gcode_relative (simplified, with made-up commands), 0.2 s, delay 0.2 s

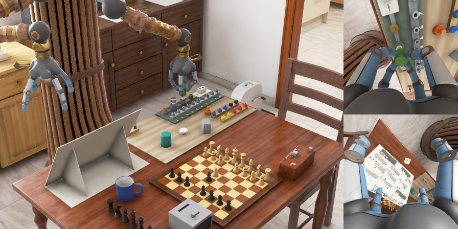R 450 -498 1089, 0 0 -100, 0 100 0, 195, tips 0 -110 179, 109 0 179, 0 109 179, -109 0 179. L 491 262 869, 0 0 -100, 83 56 0, 30, tips 0 26 178, 25 0 178, -1 -24 178, -25 0 178. Base. Camera 2087 -1455 2042, -61 62 -49, 72 70 -1

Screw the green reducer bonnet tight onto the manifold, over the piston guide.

T2 G91 G1 X0.3 Y-0.1 Z-0.8 A0.3 B0.2 C0.2 S14.7
